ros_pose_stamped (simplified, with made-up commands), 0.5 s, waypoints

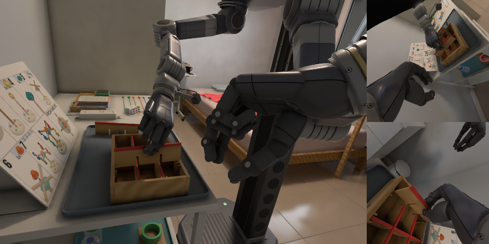R 475 230 897, 42 10 -90, 0 99 11, 0, tips 15 39 124, 24 54 126, 7 55 125, -9 40 59, -20 38 54. L 422 501 1023, 50 0 -87, -29 94 -17, 20, tips 15 -29 124, 24 -64 125, 7 -65 125, -10 -40 66, -21 -39 60. Base. Camera 545 689 1150, -30 -89 -35, -96 28 10
right_pose: {position: {x: 0.4747, y: 0.2296, z: 0.8966}, orientation: {x: 0.011, y: 0.975, z: 0.055, w: 0.214}}
right_gripper: {position: 0.0000}
right_thumb: {thumb_x: 0.0148, thumb_y: 0.0394, thumb_z: 0.1244}
right_index: {index_x: 0.0237, index_y: 0.0537, index_z: 0.1257}
right_middle: {middle_x: 0.0071, middle_y: 0.0550, middle_z: 0.1253}
right_ring: {ring_x: -0.0095, ring_y: 0.0399, ring_z: 0.0592}
right_little: {little_x: -0.0202, little_y: 0.0380, little_z: 0.0544}
left_pose: {position: {x: 0.4217, y: 0.5007, z: 1.0230}, orientation: {x: -0.165, y: 0.952, z: -0.044, w: 0.254}}
left_gripper: {position: 0.0203}
left_thumb: {thumb_x: 0.0150, thumb_y: -0.0290, thumb_z: 0.1240}
left_index: {index_x: 0.0236, index_y: -0.0639, index_z: 0.1254}
left_middle: {middle_x: 0.0066, middle_y: -0.0647, middle_z: 0.1254}
left_ring: {ring_x: -0.0103, ring_y: -0.0398, ring_z: 0.0659}
left_little: {little_x: -0.0213, little_y: -0.0389, little_z: 0.0595}
base: {forward: 0.0000, left: 0.0000, turn_left: 0.000}

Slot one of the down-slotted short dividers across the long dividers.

right_pose: {position: {x: 0.4763, y: 0.2297, z: 0.8863}, orientation: {x: 0.015, y: 0.976, z: 0.054, w: 0.211}}
right_gripper: {position: 0.0004}
right_thumb: {thumb_x: 0.0168, thumb_y: 0.0553, thumb_z: 0.1177}
right_index: {index_x: 0.0217, index_y: 0.0452, index_z: 0.1225}
right_middle: {middle_x: 0.0062, middle_y: 0.0474, middle_z: 0.1219}
right_ring: {ring_x: -0.0097, ring_y: 0.0402, ring_z: 0.0587}
right_little: {little_x: -0.0196, little_y: 0.0378, little_z: 0.0546}
left_pose: {position: {x: 0.4216, y: 0.5013, z: 1.0230}, orientation: {x: -0.165, y: 0.952, z: -0.043, w: 0.254}}
left_gripper: {position: 0.0204}
left_thumb: {thumb_x: 0.0150, thumb_y: -0.0281, thumb_z: 0.1240}
left_index: {index_x: 0.0236, index_y: -0.0640, index_z: 0.1254}
left_ring: {ring_x: -0.0104, ring_y: -0.0399, ring_z: 0.0661}
left_little: {little_x: -0.0215, little_y: -0.0398, little_z: 0.0585}
base: {forward: -0.0007, left: 0.0000, turn_left: 0.000}
